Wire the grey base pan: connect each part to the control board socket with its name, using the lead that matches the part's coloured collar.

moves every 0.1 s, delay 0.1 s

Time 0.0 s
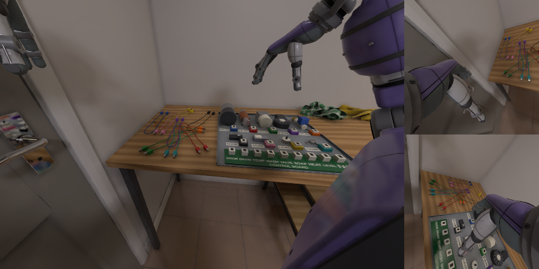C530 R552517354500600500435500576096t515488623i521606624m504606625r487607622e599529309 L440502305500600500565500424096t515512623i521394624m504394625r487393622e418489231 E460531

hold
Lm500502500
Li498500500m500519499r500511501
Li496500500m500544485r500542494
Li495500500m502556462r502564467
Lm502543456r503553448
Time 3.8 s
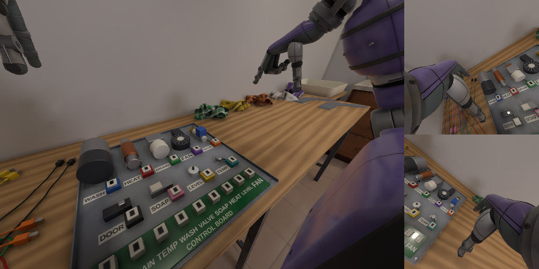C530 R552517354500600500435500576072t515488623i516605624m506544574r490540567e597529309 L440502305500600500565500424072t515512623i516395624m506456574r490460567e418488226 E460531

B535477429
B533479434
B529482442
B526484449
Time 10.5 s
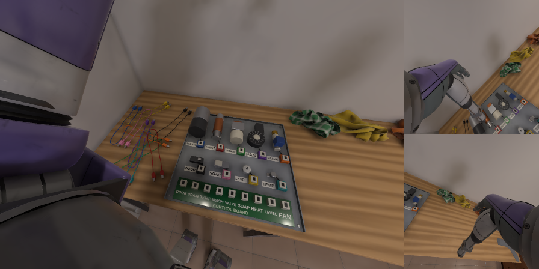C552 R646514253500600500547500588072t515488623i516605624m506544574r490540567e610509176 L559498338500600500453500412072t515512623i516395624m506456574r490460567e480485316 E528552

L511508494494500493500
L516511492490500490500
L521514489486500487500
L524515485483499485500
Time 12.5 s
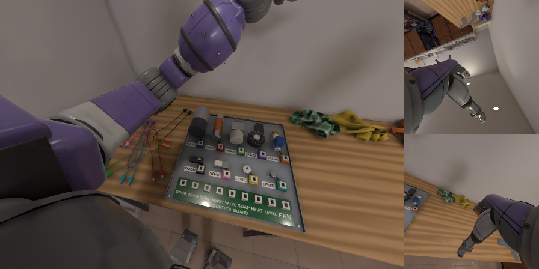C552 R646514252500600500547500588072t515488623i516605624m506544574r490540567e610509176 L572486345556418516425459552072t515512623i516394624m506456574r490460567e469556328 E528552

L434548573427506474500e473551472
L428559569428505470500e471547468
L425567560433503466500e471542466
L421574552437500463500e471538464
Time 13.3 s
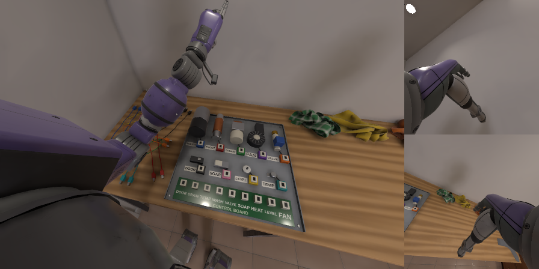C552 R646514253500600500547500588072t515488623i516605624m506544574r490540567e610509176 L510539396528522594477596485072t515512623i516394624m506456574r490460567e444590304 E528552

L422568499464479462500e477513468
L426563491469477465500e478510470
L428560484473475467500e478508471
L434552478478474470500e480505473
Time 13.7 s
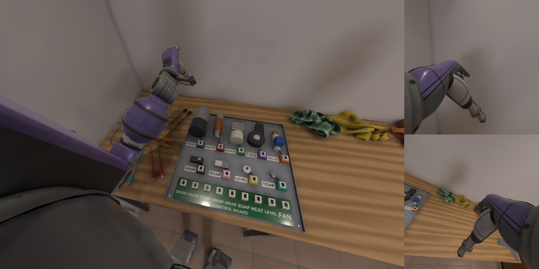C552 R646514253500600500547500588072t515488623i516605624m506544574r490540567e610509176 L477569397526555579537570439072t515512623i516394624m506456574r490460567e433595290 E528552

L439546474481474474500e482502475
L447538472484476478500e484500478
L452533471486476481500e485499480
L458528471489478484500e487499483
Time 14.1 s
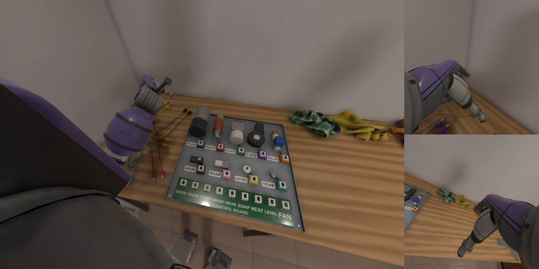C552 R646514253500600501547500588072t515488623i516605624m506544574r490540567e610509176 L451589386524566571579530446072t515512623i516394624m506456574r490460567e425597279 E528552

L465521474491480488500e489498486
L471517477493483491500e490498489
L477511481495486493500e492498492
L482510485496489495500e494499493
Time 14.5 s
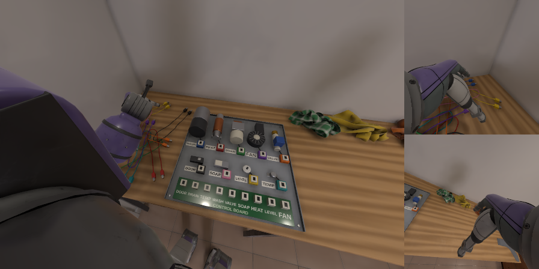C552 R646514253500600500547500588072t515488623i516605624m506544574r490540567e610509176 L436599375517571568595507469072t515512623i516394624m506456574r490460567e420596272 E528552

L488505490497493496500e496498496
L494503494498496498500e498499498
hold
hold
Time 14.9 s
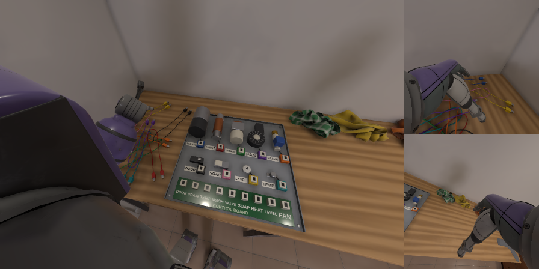C552 R646514253500600500547500588072t515488623i516605624m506544574r490540567e610509176 L430602370514573567598500480072t515512623i516394624m506456574r490460567e418595270 E528552

hold
hold
R500510500t500504501i500497501 L500504500t500496501i500503501
R500521500t500509501i499491501 L500507499t500491501i500509501
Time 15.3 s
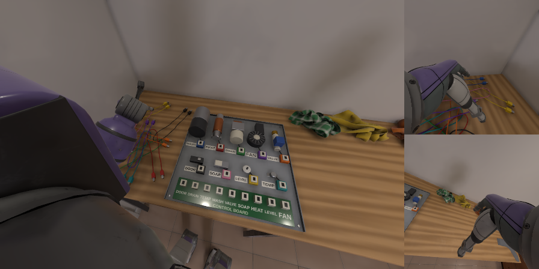C552 R646514253500600500547500588072t515488623i516605624m506544574r490540567e610509176 L430602370513573567598500481072t515512623i516395624m506456574r490460567e418595270 E528552

R501533500t500511501i499489501 L500512499t500489501i500511501
R501540500t500513500i500488500 L500514499t500487500i500512500
R500547500t500512500i500488500 L500518498t500488500i500513500
R499551501t500513500i500487500 L500520498t500487500i500514500
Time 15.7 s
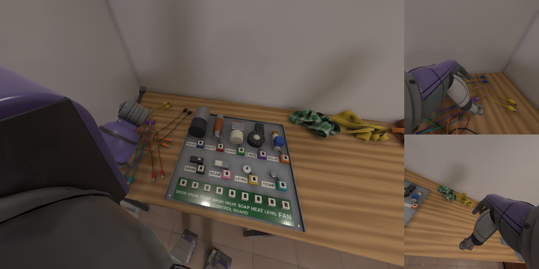C552 R646528253500600501547499588051t515502624i515592625m506544574r490540567e614526179 L430607370513573567598500481051t515498624i516408625m506456574r490460567e419596268 E528552

R499555500t500514500i500486500e494560512 L500523498t500486500i500513500e501502491
R500555499t500513500i500487500e487547499 L500524499t500487500i500513500e500501492
R500554498t500511500i500488500e484542496 L499525499t500489500i500512500
R500553499t500509500i500489500 L500527500t500491500i500511500
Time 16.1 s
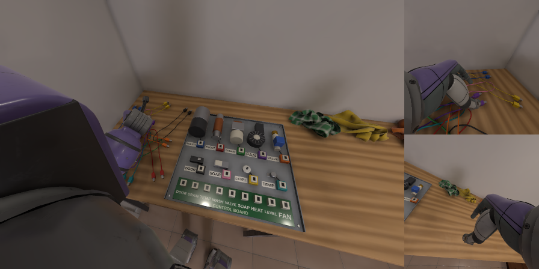C552 R646550253500600501547499588027t515517624i515575625m506544574r490540567e613552185 L430616369513573567598500481027t515483624i516425625m506456574r490460567e419597264 E528552

R500548500t500508500i500496500 L501528501t500492500i500504500
R500540501t500502500i500496500 L501527502t500498500i499504500
R500527500t500503500 L500523503t500497500
R500515500i500497500r500500499 L500519503i500503500r500500499
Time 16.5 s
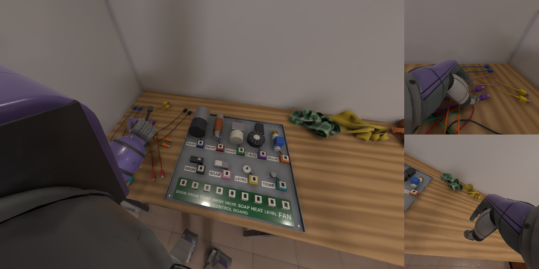C552 R646569253500600500547500588016t515525624i515568625m506544574r490540567e606567184 L430628369513573567598500481016t515475624i515432625m506456574r490460567e422599262 E528552

R500506500t501507499i501493499m500500498r500500498 L500511502t500493499i501507499m500500498r500499498
Rt500501500i500499500m501500500r500500499 Lt500499500i500501500m501500500r500499500
Rt500504499i500496499m500500499 Lt500499500m500500501
Rt499498500i499503500m500500501r500500501 Li499497500m500500501r500500501
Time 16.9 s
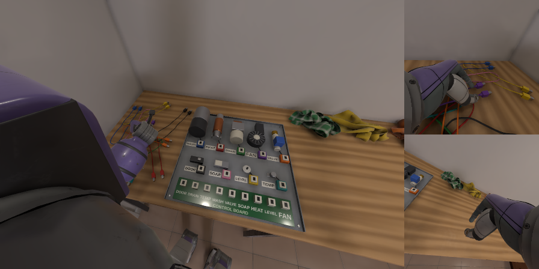C552 R646572252500600500547500588010t516528624i516564625m507543573r490540565e604570183 L430632370513573567598500481010t515472624i516436625m507457573r490459566e424600262 E528552

Lt500501500
Li500499500
hold
R500499501
hold
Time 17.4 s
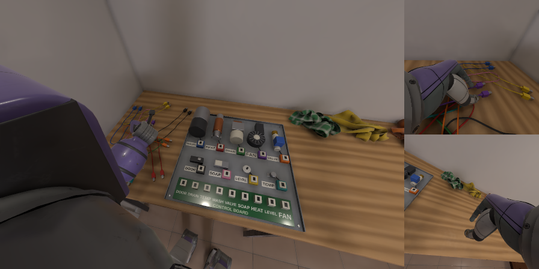C552 R646572252500600500547500588013t515527624i515566625m506544574r490540566e604570183 L430632370513573567598500481013t515473624i515434625m506456574r490459566e424600262 E528552

hold
hold
L500482500e493496503
L500465500e490494506
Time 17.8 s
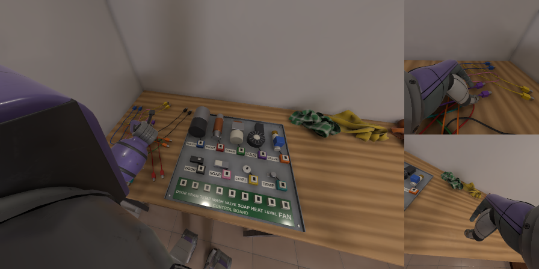C552 R646571253500600500547500588013t515527624i515566625m506544574r490540566e604570183 L430631370513573567598500481013t515473624i515434625m506456574r490459566e424600262 E528552

L500456500e490494509
R500501500 L501457500e492495510
L500456501e493495513
L500459501e495495514
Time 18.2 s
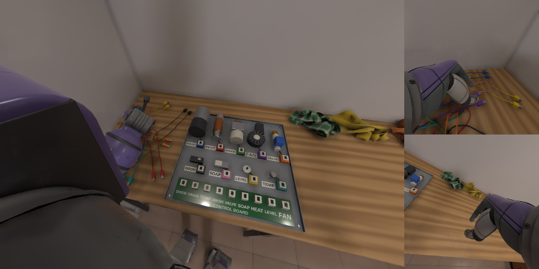C552 R646572253500600500547500588013t515527624i515566625m506544574r490540566e604570183 L430613370513573567598500481013t515473624i515434625m506456574r490459566e420597265 E528552

L500475500e497496509
hold
L500499500
hold
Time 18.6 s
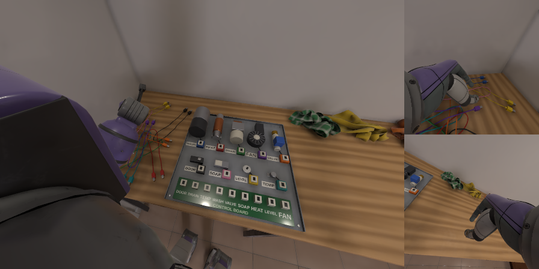C552 R646572253500600500547500588013t515527624i515566625m506544574r490540566e604570183 L430605370513573567598500481013t515473624i515434625m506456574r490459566e418596269 E528552

hold
L501501501500501500500
L505502503499504500500
L511503505498508499500e501501500
L517504507498513498500e503502500
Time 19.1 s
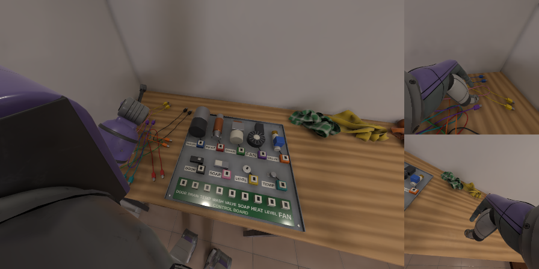C552 R646572253500600500547500588013t515527624i515566625m506544574r490540566e604570183 L431605371516574566597500477013t515473624i515434625m506456574r490459566e418596269 E528552

L522505508498517498500e503503499
L528504509499521498500e502502499
L533501510501524497500e503502500
L537498510503527496500e504502500
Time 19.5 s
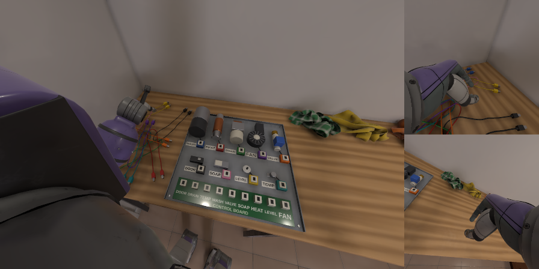C552 R646571253500600500547500588013t515527624i515566625m506544574r490540566e604570183 L442607374534575557588496453013t515473624i515434625m506456574r490459566e419596269 E528552

L541494509506530495500e504502500
L542486508510530495500e504502500
L542478508516530494500e505503500
L538470507521527493500e506503500
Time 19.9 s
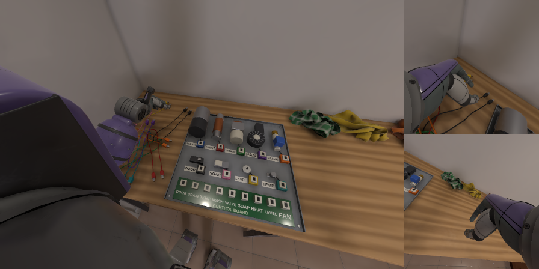C552 R646571253500600500547500588013t515527624i515566625m506544574r490540566e604570183 L460602377560566545561498421013t515473624i515434625m506456574r490459566e421597269 E528552

L532461507526523492500e506503500
L522452506529517491500e507503500
L510446507533511490500e507503500
L495444508535503489500e507503500
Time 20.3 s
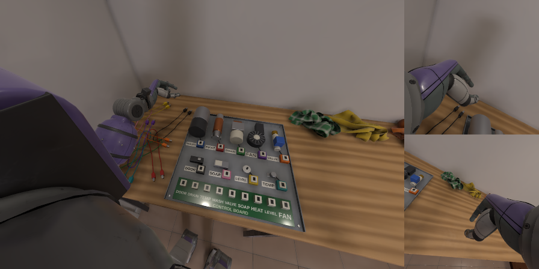C552 R646571253500600500547500588013t515527624i515566625m506544574r490540566e604570183 L473585380579542544536526410013t515473624i515434625m506456574r490459566e424599270 E528552

L479443509535493488500e507503501
L463449509531484488500e508504501
L448457510526476488500e508504501
L437469510519470487500e509503502
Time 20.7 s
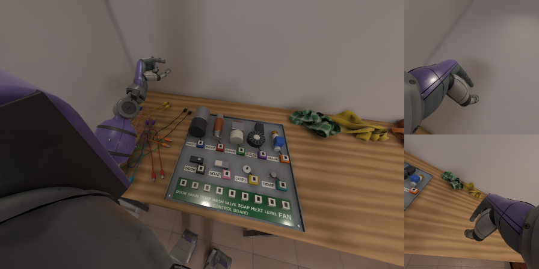C552 R646572253500600500547500588013t515527624i515566625m506544574r490540566e604570183 L462561384576504565552556436013t515473624i515434625m506456574r490459566e427600270 E528552

L430480509513465486500e510503503
L429496509504462485500e513504505
L438511507496463485500e517505507
L453522505489467485500e520505510
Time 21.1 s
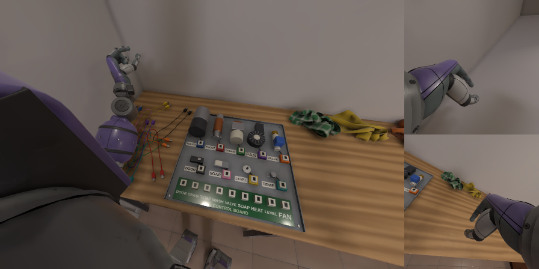C552 R646572253500600500547500588013t515527624i515566625m506544574r490540566e604570183 L433554389535482592584550478013t515473624i515434625m506456574r490459566e430601271 E528552

L468531505482471485500e522504512
L482539505477477485500
L496544504473483486500
L507546502471490487500
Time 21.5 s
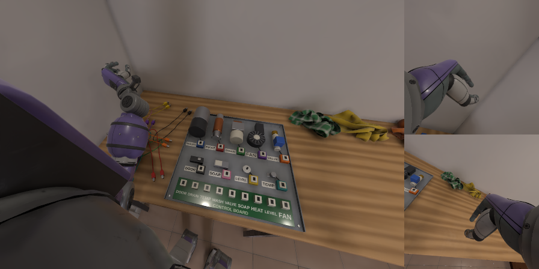C552 R646571253500600500547500588013t515527624i515566625m506544574r490540566e604570183 L419568391496505600596529502013t515473624i515434625m506456574r490459566e439603276 E528552

L516546500470495488500
L522543498471499489500
L526539497473503491500
L528533496476506492500
